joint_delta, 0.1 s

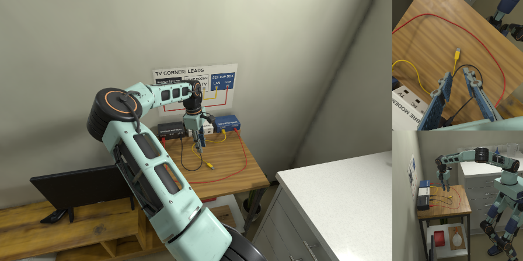R joints -15 62 -70 89 50 71 85, 489 -267 119, -14 -11 -98, -56 83 -1, 30. Torso joints 349. Base. Camera -8 88 697, 65 -43 -63, -55 -84 0

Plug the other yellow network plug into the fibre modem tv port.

R526518491508521522615500
